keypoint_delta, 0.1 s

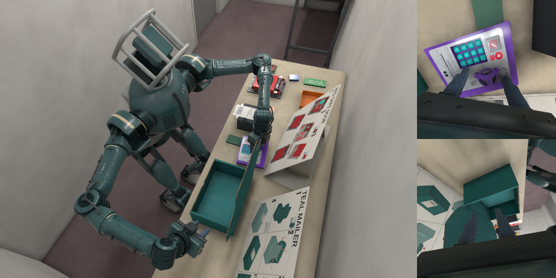R -80 857 264, 39 75 54, -81 0 58, 35. L 168 989 676, 0 100 0, 72 0 69, 68. Base. Camera 1833, -5 80 59, 100 6 0

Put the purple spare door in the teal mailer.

R500500500500500500500500500 L500500500471500472529500527
